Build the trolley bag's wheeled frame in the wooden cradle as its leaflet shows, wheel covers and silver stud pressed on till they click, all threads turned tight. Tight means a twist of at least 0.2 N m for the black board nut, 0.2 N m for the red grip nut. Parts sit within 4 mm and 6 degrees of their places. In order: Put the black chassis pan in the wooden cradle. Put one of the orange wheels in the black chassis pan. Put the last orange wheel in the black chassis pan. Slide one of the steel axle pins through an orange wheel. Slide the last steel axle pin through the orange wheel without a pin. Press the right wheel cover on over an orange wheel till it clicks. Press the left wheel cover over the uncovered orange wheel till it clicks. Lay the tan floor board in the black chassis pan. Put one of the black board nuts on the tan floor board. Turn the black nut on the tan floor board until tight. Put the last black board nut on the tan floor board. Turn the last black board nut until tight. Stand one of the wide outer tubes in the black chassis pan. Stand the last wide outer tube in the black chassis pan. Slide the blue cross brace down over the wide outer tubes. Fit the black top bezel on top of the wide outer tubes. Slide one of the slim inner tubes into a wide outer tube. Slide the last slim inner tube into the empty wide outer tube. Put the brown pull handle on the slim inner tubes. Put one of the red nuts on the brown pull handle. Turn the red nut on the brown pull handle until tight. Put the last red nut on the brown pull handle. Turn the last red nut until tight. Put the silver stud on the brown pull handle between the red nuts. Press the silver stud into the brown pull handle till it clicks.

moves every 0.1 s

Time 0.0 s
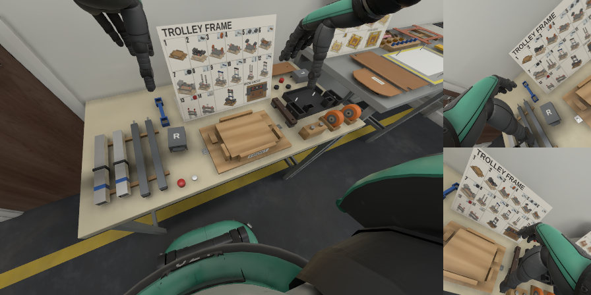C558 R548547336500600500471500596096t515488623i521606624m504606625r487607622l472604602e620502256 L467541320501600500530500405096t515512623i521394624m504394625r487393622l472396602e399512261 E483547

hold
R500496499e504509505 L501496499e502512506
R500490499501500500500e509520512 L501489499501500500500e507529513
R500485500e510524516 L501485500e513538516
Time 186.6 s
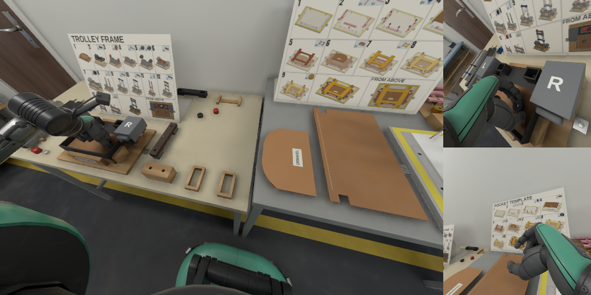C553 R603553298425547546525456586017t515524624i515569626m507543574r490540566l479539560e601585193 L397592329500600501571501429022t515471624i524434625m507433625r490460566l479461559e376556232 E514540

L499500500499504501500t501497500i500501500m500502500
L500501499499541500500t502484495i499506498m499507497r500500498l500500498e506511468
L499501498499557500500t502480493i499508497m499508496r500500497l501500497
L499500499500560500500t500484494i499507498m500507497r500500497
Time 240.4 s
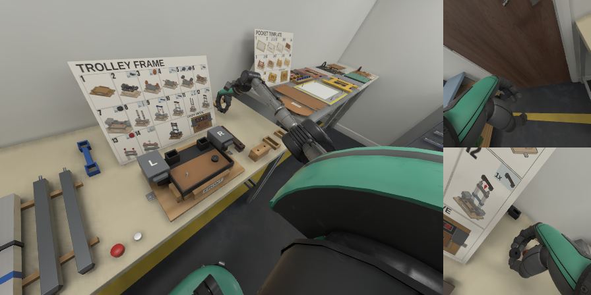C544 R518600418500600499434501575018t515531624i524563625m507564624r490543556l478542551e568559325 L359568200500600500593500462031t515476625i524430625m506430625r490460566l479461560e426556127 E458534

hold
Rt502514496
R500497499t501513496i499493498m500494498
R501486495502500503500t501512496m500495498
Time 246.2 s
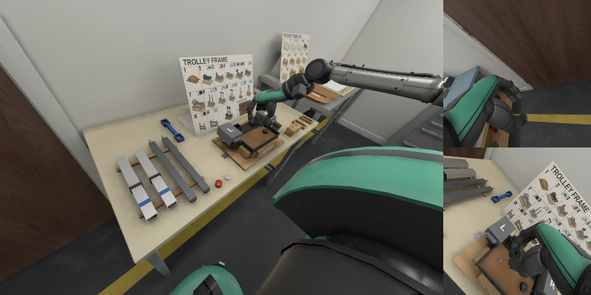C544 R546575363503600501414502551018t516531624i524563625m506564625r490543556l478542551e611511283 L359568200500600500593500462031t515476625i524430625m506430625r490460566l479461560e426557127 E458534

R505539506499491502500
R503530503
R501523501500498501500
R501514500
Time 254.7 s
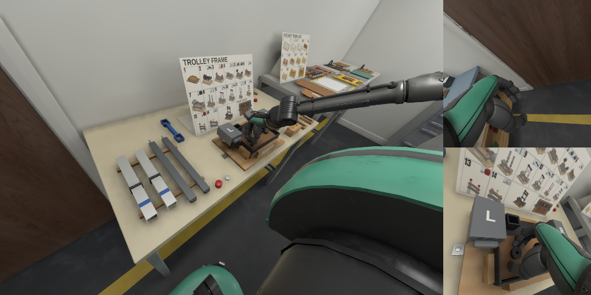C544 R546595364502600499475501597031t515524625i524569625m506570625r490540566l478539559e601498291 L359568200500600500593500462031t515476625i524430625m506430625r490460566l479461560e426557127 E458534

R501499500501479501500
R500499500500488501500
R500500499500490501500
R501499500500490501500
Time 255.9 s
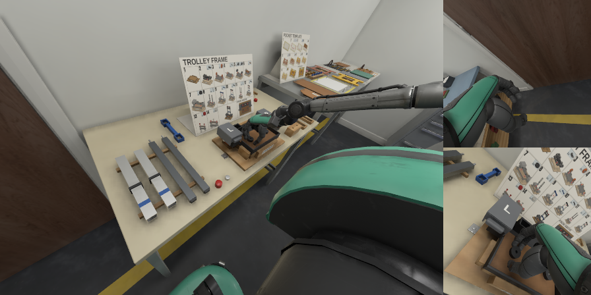C544 R547595364501600501430500572025t515527625i524568625m506567625r490540566l478539559e605501288 L359568200500600500593500462031t515476625i524430625m506430625r490460566l479461560e426557127 E458534

R499499500499469500500i500495500m500496500
R500500499500471500500t500504498i499499499m500499499
R500500500501493500500t501509497i499498499m500497498r500500497l501500498
R501500500500517499500t500507498
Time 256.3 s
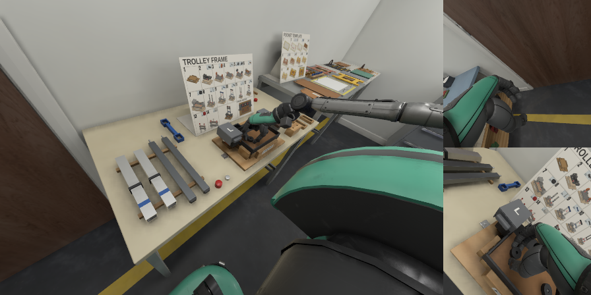C544 R547595364501600500416500555020t516531624i523565625m506565625r490540564l479539558e610515288 L359568200500600500593500462031t515476625i524430625m506430625r490460566l479461560e426557127 E458534

R501499500500531499500t500511497i499496499m500495498r500500497l501500497
R500499500501531500500t501514495i499493498m500493497r500500497e471447504
R500499500501525501500t501511497i499494499m500493498l500500498
R499499499500519501500r500500497l500500498e467460509
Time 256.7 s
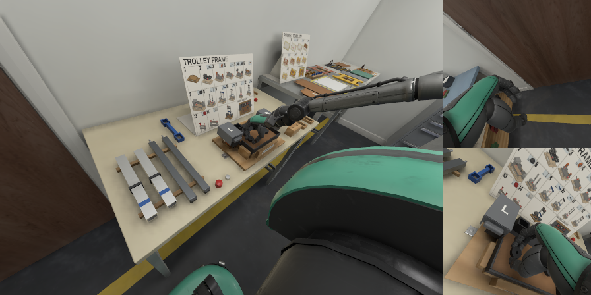C544 R547595364501600500443500582018t515532623i523565625m507566625r490540561l479540555e601496289 L359568199500600500593500462031t515476625i524430625m506430625r490460566l479461560e426557127 E458534

R499499499499517500500t501512496i499494498l500501498e490488503
R499500499500517500500t501509498i500496499m499495498r500501497l501501498e510510497
R499499500501518501500t501508498i500497499l500501498
R500499501500519500500t502510497i499496499m500494498r500501498l500501498
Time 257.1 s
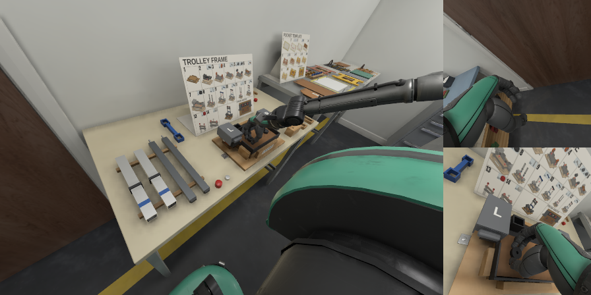C544 R546595364500600500464500593018t514532624i524564625m506566625r490541558l479541553e601496289 L359568200500600500593500462031t515476625i524430625m506430625r490460566l479461560e426557127 E458534

R499500501500529500500t502506498i499498499m500496498l500501498
R499500501500545500500r499501499
R499499501501556500500r499501499
R500499501501560500500t501509498i500497500m500496499
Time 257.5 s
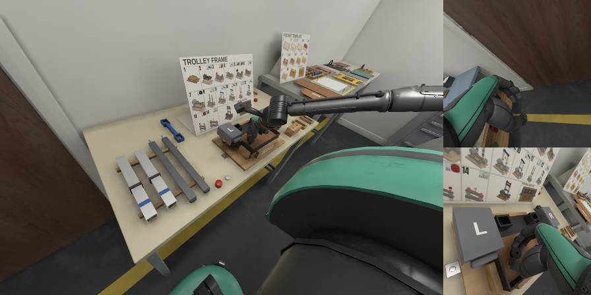C544 R546595364500600500525500597019t515531624i523565624m506565624r490542556l478542551e604507294 L359568200500600500593500462031t515476625i524430625m506430625r490460566l479461560e426557127 E458534

R500499501501560499500t500504499i500499500m500498500
R500499501501559499500t499500500i500501500m500501500r501499501
R500500500500527499500t500499500
R500501499499483499500t501499500i500502500m500502500
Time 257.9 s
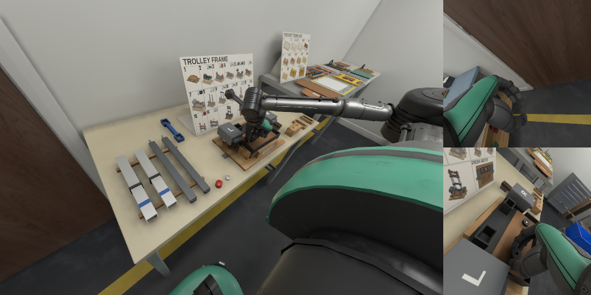C544 R546595364501600501572499570022t514529624i523565625m506567625r491541557l479542551e601524307 L359568199500600500593500462031t515476625i524430625m506430625r490460566l479461560e426557126 E458534

R501500498498451499500t501498500i500503500m500502500
R502500497498441500500i500501500m500501500
R501500498498440500500
R501500498499440501500t500499500l500499501
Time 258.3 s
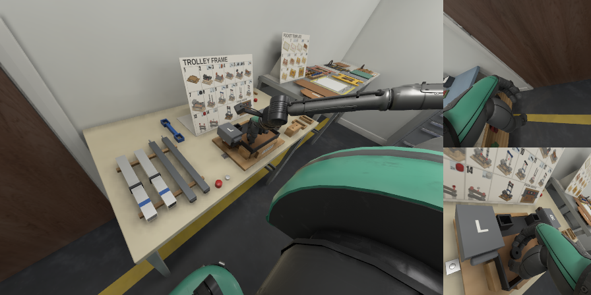C544 R546595364502600500501500600025t515528624i523567625m506568625r491541557l479542551e604506294 L359568200500600500593500462031t515476625i524430625m506430625r490460566l479461560e426557127 E458534

R501500499500450501500t500498500i500501500m500501500r500499502l500498502
R502499500500465501500i500501500
R501499500500476501500t500498500r500499502l501498502
R500499500500480501500t500498500i500501500r499500502l501499502e488485502
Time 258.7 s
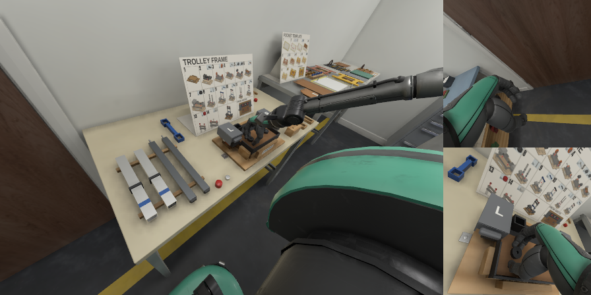C544 R547595364501600500455501589028t515525624i523568625m506569625r491540560l479539554e600495289 L359568200500600500593500462031t515476625i524430625m506430625r490460566l479461560e426557127 E458534

R501499501501481501500r499500502e503503499
R502499502501481500500t500500501i500501501m500500501r499500506l500500505
R502499501500477500500t500504501i500498501m500496501l500500505
R500500500500471500500i500497500r500501504
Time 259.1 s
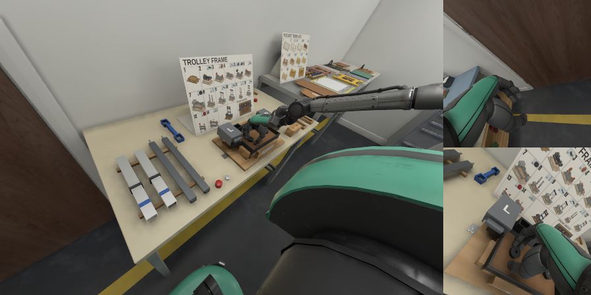C544 R547595364501600500431501572026t515527625i523568626m506567626r490540565l479539559e605502288 L359568200500600500593500462031t515476625i524430625m506430625r490460566l479461560e426557127 E458534

R498500500500467500500t500502500i500497500m500498500
R499500499500472500500t501507498i500497499m500497498r500500499l500500499
R499500499500494500500t501514495i499494498m500494497r500500497l501500497
R501500500500517500500t501514496i499493499m500493498
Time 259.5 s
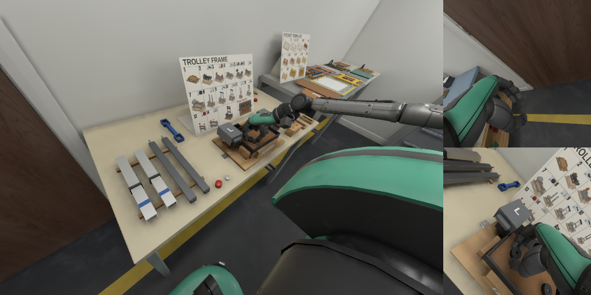C544 R547595364501600500416500555018t515531624i523564624m506565625r490540564l479539558e611515287 L359568200500600500593500462031t515476625i524430625m506430625r490460566l479461560e426557127 E458534

R501499500500531500500t501515496i499493499m500492498r500500497l501501497
R500499500500530500500t502517495i499492498m500490497r500500497
R500499500500523500500t501515495l500500498e468451508
R500500500500518500500t501511497i499495498m499493497r500500497l500500498e465456510
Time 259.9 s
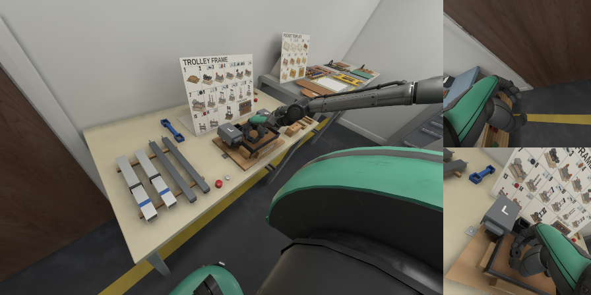C544 R547595364501600500442500581018t515532624i523564625m507565625r490540561l479539555e603499288 L359568200500600500593500462031t515476625i524430625m506430625r490460566l479461560e426557127 E458534

R499500499500516500500t500508498i500497499m499495498l500500498e471469508
R499500499500516500500t500506498i500498499m500496498r500501497l500501498
R500500499500516500500t500505499m500496499l500501498
R500499500500517500500t502504499
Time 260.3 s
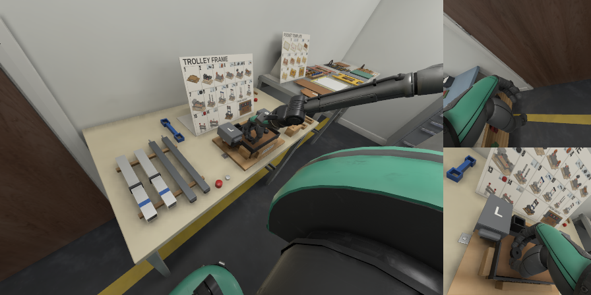C544 R547595364501600500461500592019t514531624i524564625m506566625r490541558l479540552e598493290 L359568199500600500593500462031t515476625i524430625m506430625r490460566l479461560e426557127 E458534

R500500500500520500500t502506498m500494498r500501499l500501499
R500500500500535500500t502507498
R499500500501550500500r500501499l500501499
R499499501501558500500t501509498i499496499m499494498r500501499
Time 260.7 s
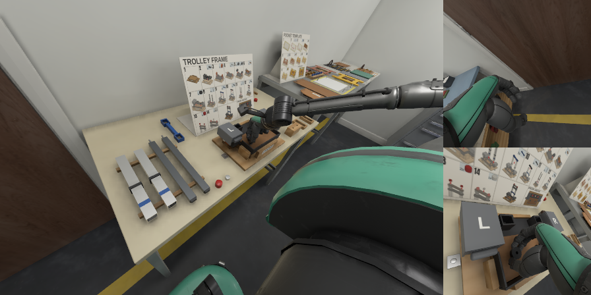C544 R546595364501600500513500599019t515531624i524564625m507565625r490542557l478542551e603503292 L359568200500600500593500462031t515476625i524430625m506430625r490460566l479461560e426557127 E458534

R499499501501560500500t501507498i499497499m499495498
R500500501501560500500t500502500i500499500m500499500
R500500500500555500500t501500500i500501500m501501500r500499501l500500501
R500500499499535500500t501499500i500502500m501502500
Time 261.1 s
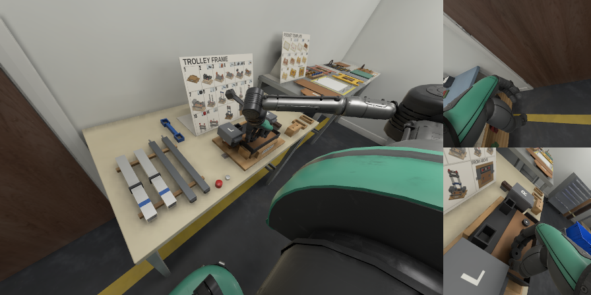C544 R546595363500600501579499562021t515530624i524564625m507567625r490542557l478542551e600523307 L359568199500600500593500462031t515476625i524430625m506430625r490460566l479461560e426557127 E458534

R500500499499514499500t501499500i500503500m500502500
Rt500498500i500504500m500502500
Rt500498500m500502500
Rt500498500i500501500l500499500
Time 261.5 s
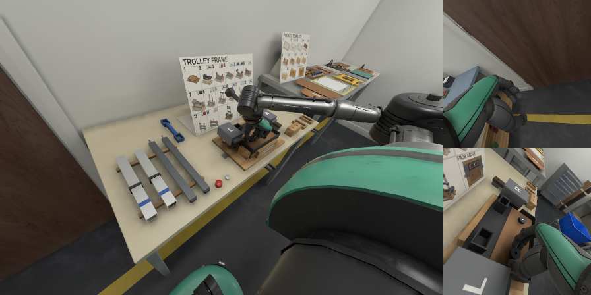C544 R546595363501600501582499558026t515528624i524569625m507569625r490541557l478542552e599528310 L359568200500600500593500462031t515476625i524430625m506430625r490460566l479461560e426557127 E458534

R500501500t500497500r500499503l501498503
R500501500500495500500t500497500i500501501r500499506l500499502
R501500500499475500500m499501500l501499505
R501499499499454500500t500498500r500500504
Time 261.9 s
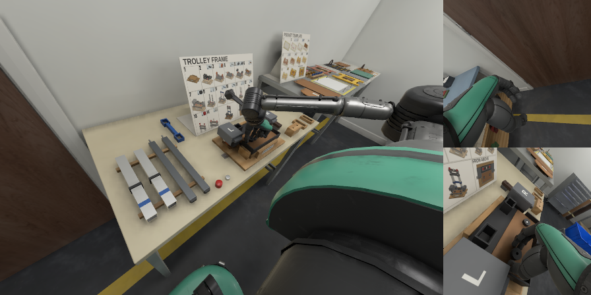C544 R546595364501600500568499574029t515525624i524570625m506570625r490540563l479540556e600524307 L359568199500600500593500462031t515476625i524430625m506430625r490460566l479461560e426557127 E458534

R502499498499443500500l501499504
R501500498499440501500r500500502l500500502
R501500499499440501500l500500501
R501500499499444501500
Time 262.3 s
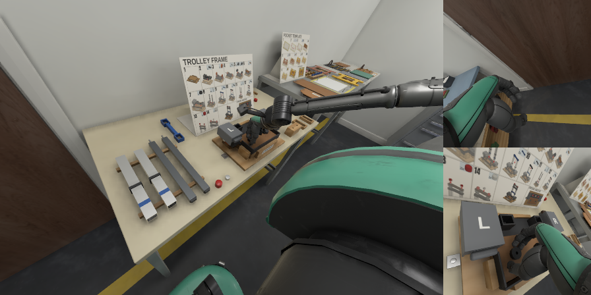C544 R547595364501600499493501600031t515524624i524570625m506570625r490540565l479539559e603503293 L359568200500600500593500462031t515476625i524430625m506430625r490460566l479461560e426557127 E458534

R501500499500459501500
R501500500501474501500
R500500500500483501500e485481502
R501500499500486500500
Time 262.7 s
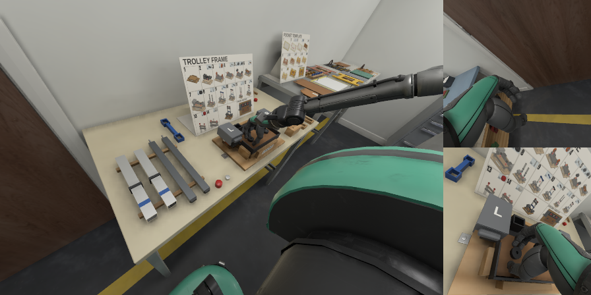C544 R547595364501600500457501590031t515524624i524570626m506570625r490540565l479539559e599494289 L359568200500600500593500462031t515476625i524430625m506430625r490460566l479461560e426557127 E458534

R500500499500486500500e482482506
R501499501501486500500e501501500
R502499502501486500500
R501500501500485501500t500502500i500497500m500498500r500500501l500500501
